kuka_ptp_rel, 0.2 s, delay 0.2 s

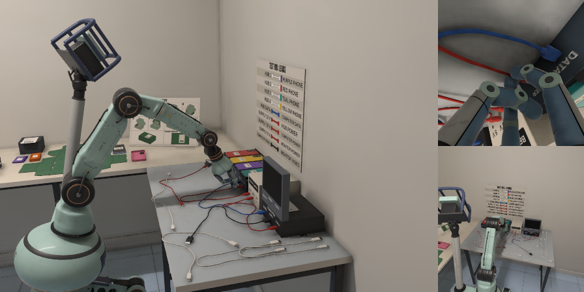R joints -5 15 98 -5 30 8, 591 38 27, 42 1 -91, 91 0 42, 15, tips 0 28 102, 7 4 146, -9 4 147. Torso joints 74. Base. Camera 170 -1496 710, 22 93 -30, 97 -24 -2

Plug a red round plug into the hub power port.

PTP_REL {A1 0.07, A2 0.54, A3 -0.88, A4 0.15, A5 0.34, A6 -0.20}
GRIP(0.4)
